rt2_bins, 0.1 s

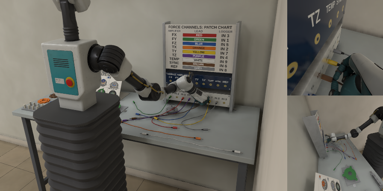R 639 -445 54, 48 7 -88, 1 -100 -8, 0, tips 17 37 106, 19 54 108, 7 44 66, -10 42 59, -22 41 53. Base. Camera -922 -782 736, 84 41 -36, 42 -91 -5

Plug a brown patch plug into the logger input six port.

0 128 128 128 128 128 128 254 128 128 128 128 127 127 128 128 127 128 129 127 128 128 127 128 128 128
